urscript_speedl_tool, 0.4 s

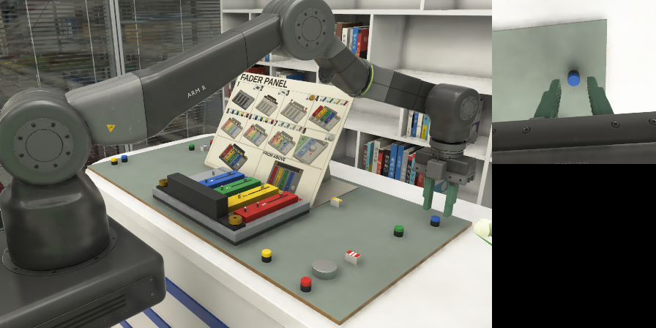R 410 413 855, 0 100 0, 66 0 -75, 34. Base. Camera 465, 0 34 94, 100 1 0

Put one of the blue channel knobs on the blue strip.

speedl(in_tool([-0.002, -0.003, 0.056, 0.00, 0.00, 0.00]), a=5)
rq_move(175)
set_base([0.000, 0.000, 0.000])
